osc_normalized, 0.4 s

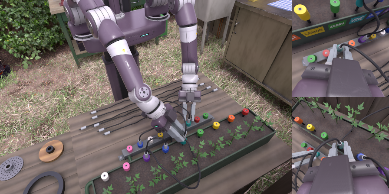R 631 -11 138, 54 44 -71, 64 -77 1, 24. L 533 98 68, 58 -34 -74, -50 -86 0, 24. Base. Camera 920 -247 706, -66 25 -70, 42 91 -6

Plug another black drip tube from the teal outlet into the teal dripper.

[0.003, 0.003, 0.025, -0.021, 0.012, -0.001, 0.49, 0.000, 0.000, 0.000, 0.000, 0.000, 0.000, 0.49, 0.000, 0.000, 0.000]
